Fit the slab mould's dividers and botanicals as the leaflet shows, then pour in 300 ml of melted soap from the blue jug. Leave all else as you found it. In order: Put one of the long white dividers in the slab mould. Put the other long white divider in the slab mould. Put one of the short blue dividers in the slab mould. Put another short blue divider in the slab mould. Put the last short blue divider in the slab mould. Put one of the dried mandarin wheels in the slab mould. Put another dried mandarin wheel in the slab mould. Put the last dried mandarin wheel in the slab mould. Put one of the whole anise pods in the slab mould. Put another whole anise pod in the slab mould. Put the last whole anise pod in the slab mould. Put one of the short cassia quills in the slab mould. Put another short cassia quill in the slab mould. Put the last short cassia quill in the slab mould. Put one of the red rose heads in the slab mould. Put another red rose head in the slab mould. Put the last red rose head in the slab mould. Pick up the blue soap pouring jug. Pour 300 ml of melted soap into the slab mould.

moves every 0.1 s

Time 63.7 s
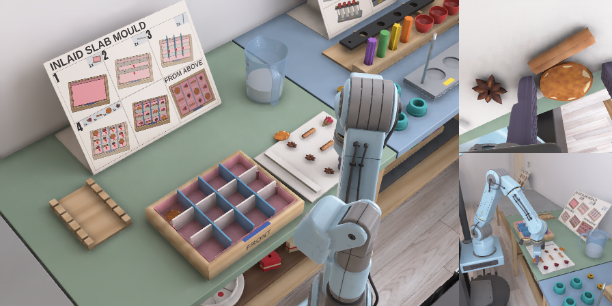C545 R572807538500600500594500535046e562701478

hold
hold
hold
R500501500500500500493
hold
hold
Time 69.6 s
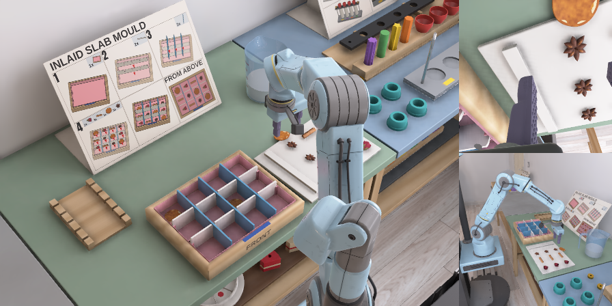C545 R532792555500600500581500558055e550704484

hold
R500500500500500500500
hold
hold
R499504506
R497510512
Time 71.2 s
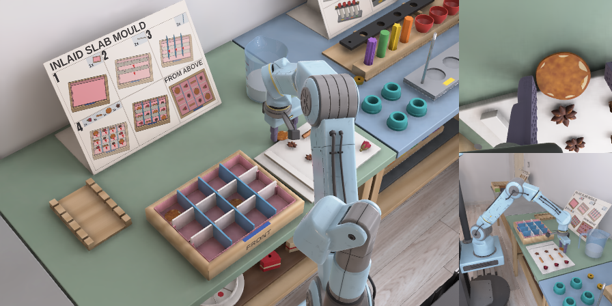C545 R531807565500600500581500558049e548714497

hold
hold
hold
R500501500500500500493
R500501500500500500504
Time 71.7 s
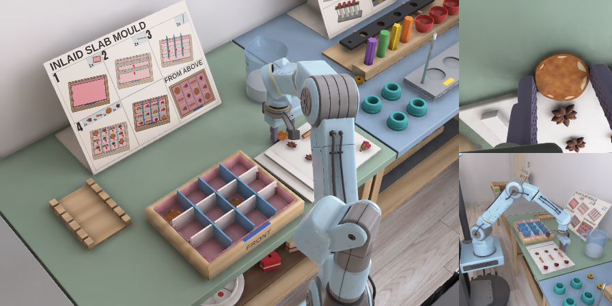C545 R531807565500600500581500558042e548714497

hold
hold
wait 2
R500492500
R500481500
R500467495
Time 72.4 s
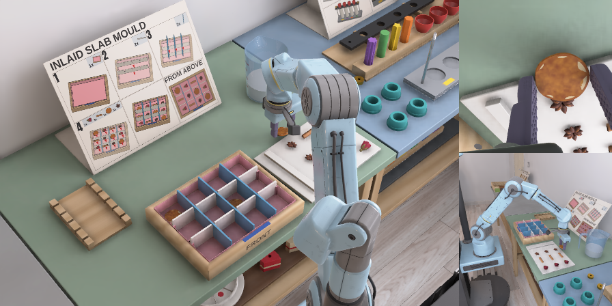C545 R531801565500600500581500558043e549713496

R499460488500501500500
R497465476500507500500
R494480466499514500500
R492491456500517500500
R492497451500517500500
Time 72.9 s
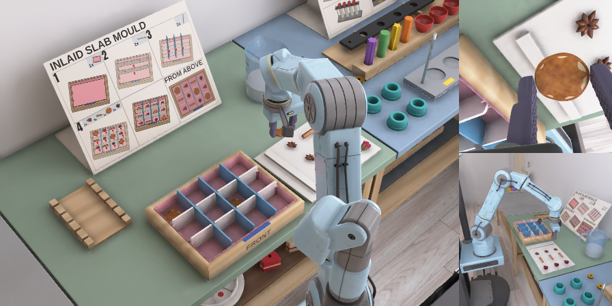C545 R528789548500600501592500540043e548701479

R492500449499518500500
R492501448499518500500
R492500449500517500500
R492500448500517500500
R492500450499517500500
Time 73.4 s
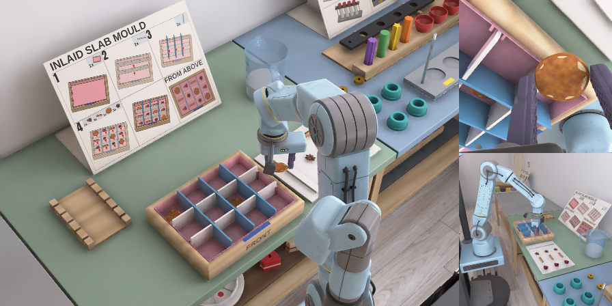C545 R524789519500600501600500507043e547693457

R492501454499516500500
R494504466500511500500
R497507483500506500500
R499505493
hold
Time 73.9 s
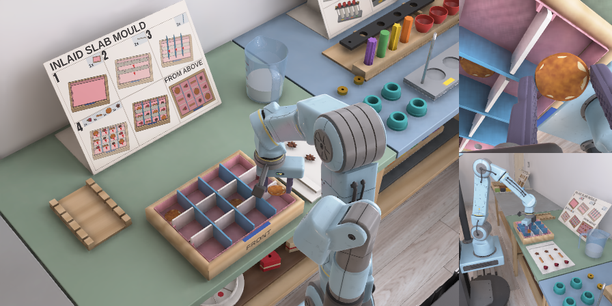C545 R522791506500600500600500492043e548690446

hold
hold
R501508500
R502518500499499500500
R501525501
R500528501
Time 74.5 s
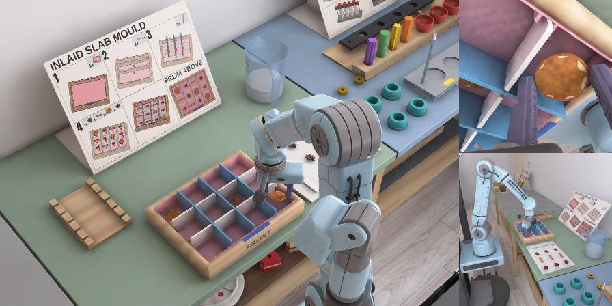C545 R523797507500600499600500493043e547691451

R500522500
R500514500501500500510
R500506499501500500503
hold
hold
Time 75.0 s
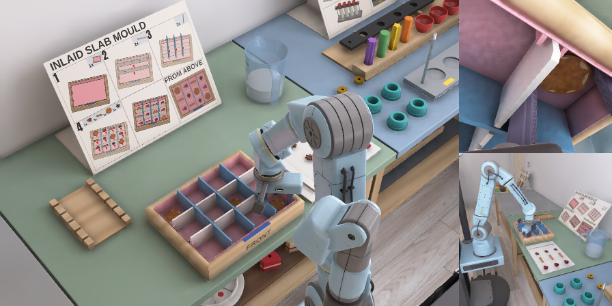C545 R522804506500600500600500493046e545693456

hold
hold
hold
hold
R500492500
R500482501
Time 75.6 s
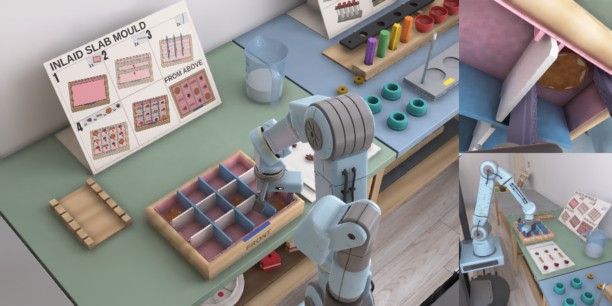C545 R523802507500600500600500493046e545692455

R501469501
R504462503500501500500
R517471513500505500500
R530485524499509500495
R539496531499511500500
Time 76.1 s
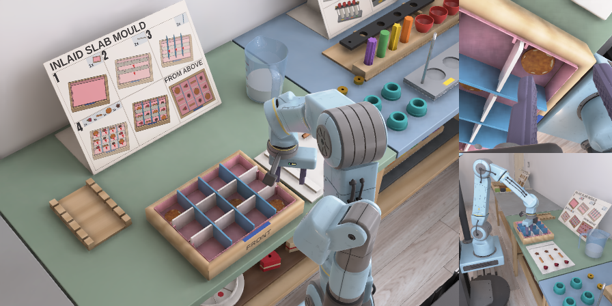C545 R532788514500600500599500484042e549690448

R540501532500512500500
R540504531500511500500
R538506529500509500500e509506525
R529506523501506500500
R519505515501503499500
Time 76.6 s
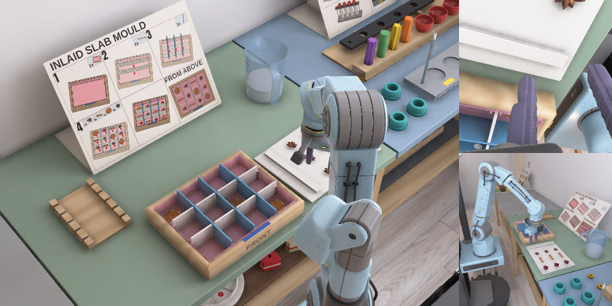C545 R550791529500600500595500468041e553693460

R508502506
R502501502500501500500
hold
R500500500
R501500500
R504505504500501500500
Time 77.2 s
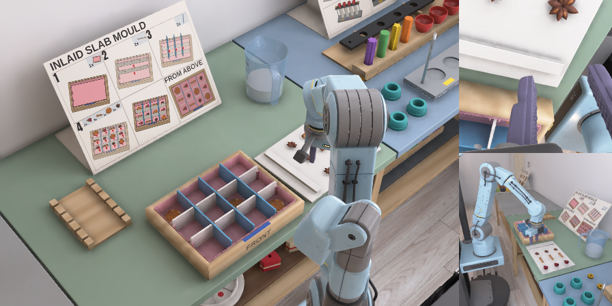C545 R552791530500600500594500467041e553694462

R507511510500502500500
R512519515500504500500
R515525517500505500500
R513527513500504500500
R507524506
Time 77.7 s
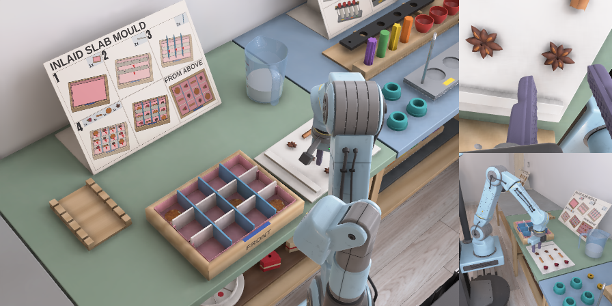C545 R558802537500600500592500461041e554698474

R504516500
R504510498
R503504498
hold
hold
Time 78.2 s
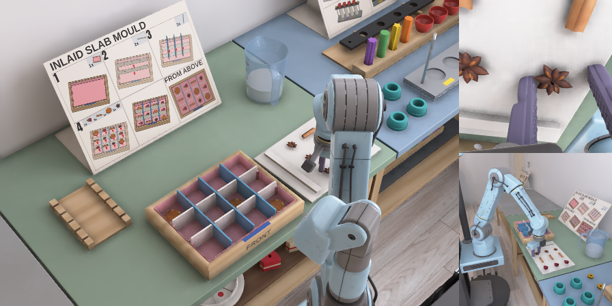C545 R560807536500600500592500461041e555700477

R500500500500500500484
hold
hold
hold
hold
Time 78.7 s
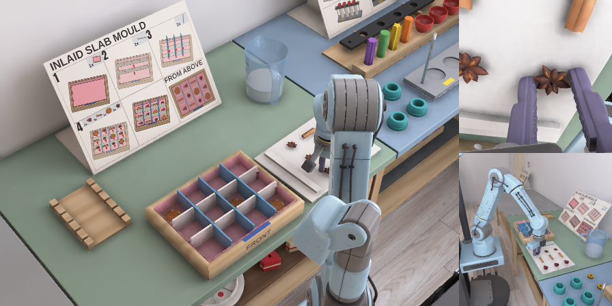C545 R560807536500600500592500461027e555700477

hold
R500492501500500500497
R499482500
R496469497
R490461494500499500500
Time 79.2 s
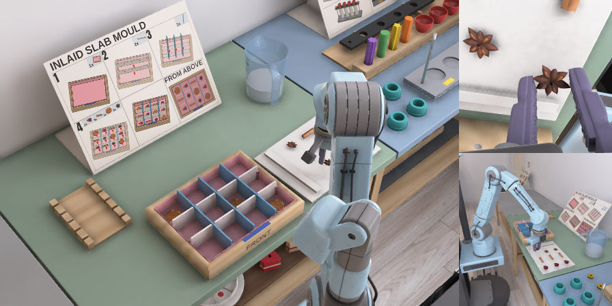C545 R558797536500600500592500461027e555697472

R477467488500497500500
R465480481500495500500
R458490477500494500500
R456497476500494500500
R455500476499494500500
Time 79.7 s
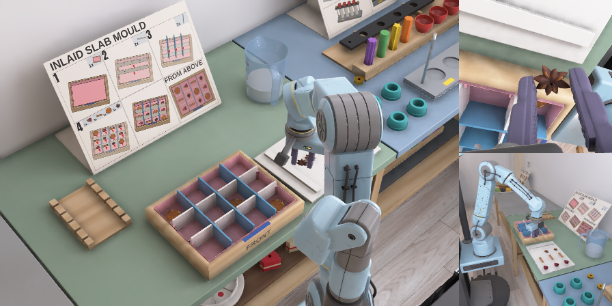C545 R540789526500600500595500469027e550693458

R456500475499494500500
R455500475500494500500
R455501476500494500500
R456500476500494501500
R456500476500494501500
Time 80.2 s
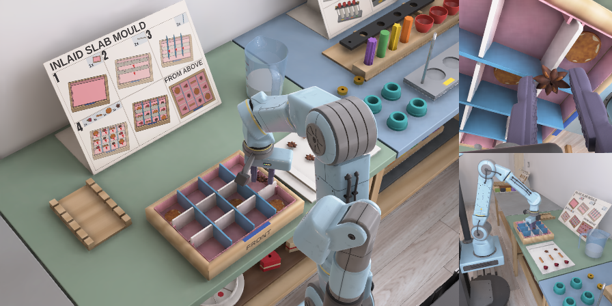C545 R516789513500600500598500480027e546691452

R456500476500494500500
R456500476499494500500
R456500476499494500500
R459501477500494500500
R470504484500496501500
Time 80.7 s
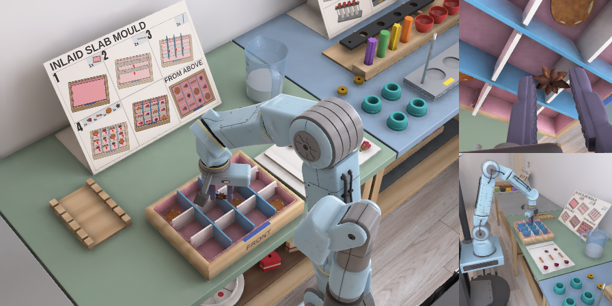C545 R492789499501600500600499491027e539692451

R483506491500498501500
R492505496
hold
hold
hold
R501509501
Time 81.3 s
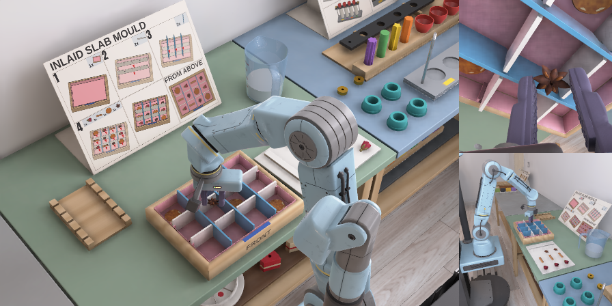C545 R487791497500600500600500493027e537693452

R502518501
R501526500
R500529499
R500522500e493505515
R501514500500500500504
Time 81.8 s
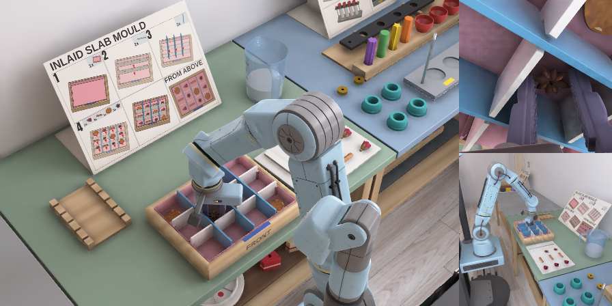C545 R488803497500600500600500493027e533695459

R500506500
hold
R500500500
hold
hold
R500492500
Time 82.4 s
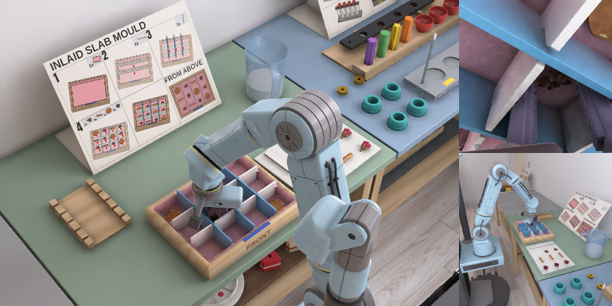C545 R488805497500600500600500493031e532696460

R500482500
R501469500
R503462503500501500500
R515469512500503500500
R527482523500505500510
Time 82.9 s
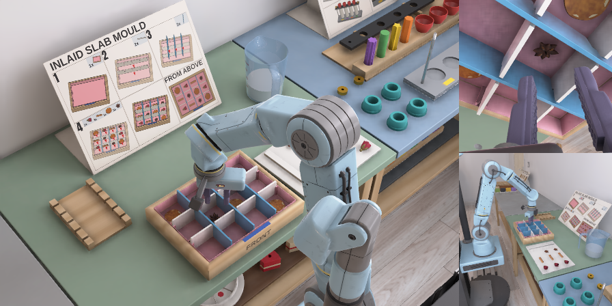C545 R491790499500600500600500491031e539692452

R534492531500507500500
R537499533500507500500
R538502533500507500500
R539501533500508500500
R538501533500508499500
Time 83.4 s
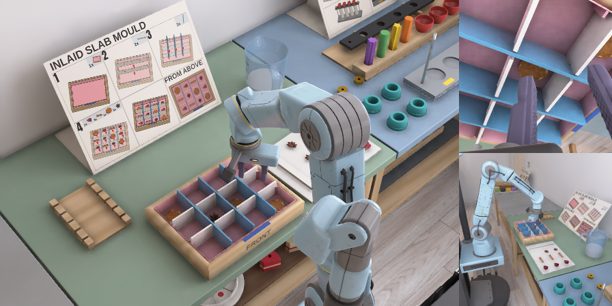C545 R511788517499600500597501477041e543692456

R538501533500507499500
R538501533500507500500
R539502534500508500500
R537504532500508500500
R535505530501507500500
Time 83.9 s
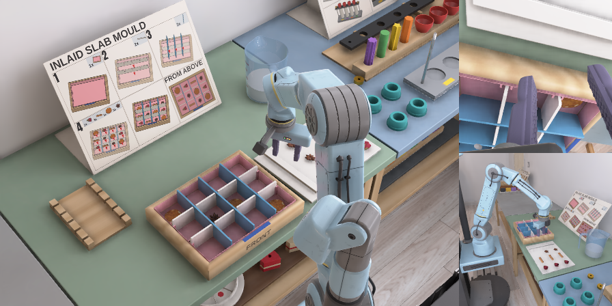C545 R532789535500600499593500464041e547696467

R528506524501505500500
R517505514500503500500
R508502507
hold
R500500500
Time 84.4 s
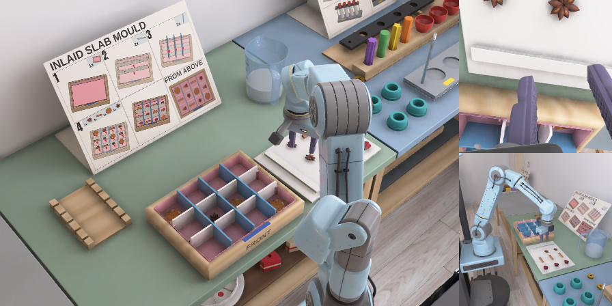C545 R540791542500600500591500459041e549698473

hold
R500501501
R504505504500499499500
R509512508e506505511
R514520513500498500500e508509518
R517525515500497500500
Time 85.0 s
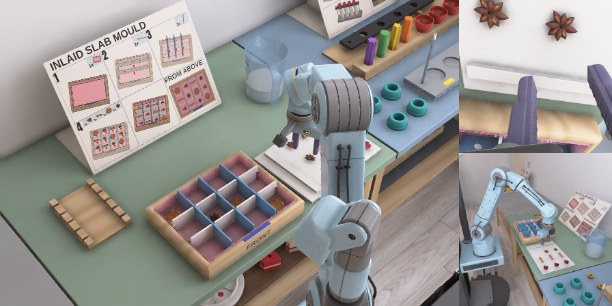C545 R544796546500600500592500461041e550700478

R512526511500498500500
R507523504
R505516500
R505509499
R503504499
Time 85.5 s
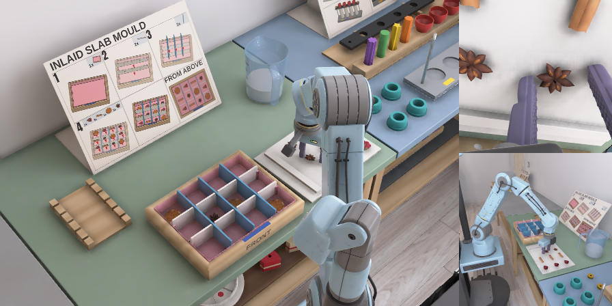C545 R549806548500600500593500462041e552704485

hold
hold
R499500500500500500484
hold
R500500500
hold
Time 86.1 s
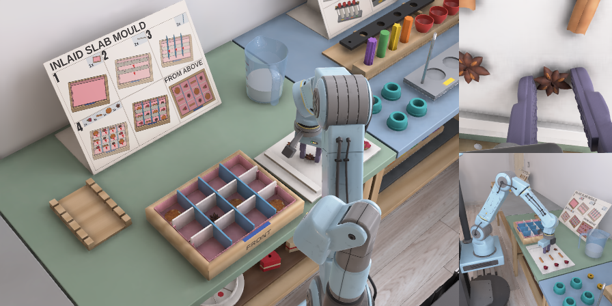C545 R549807548500600500593500462027e552704485

hold
hold
R500491500
R499480499
R496467494
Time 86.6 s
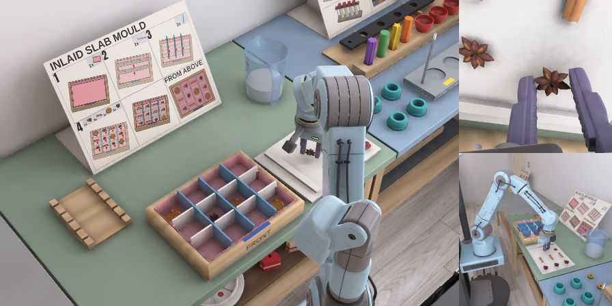C545 R549801548500600500593500462027e552703482

R492460488500499500500
R483467475500496500500
R474481464500493500500
R470492458500492500500
R470498458500492500500
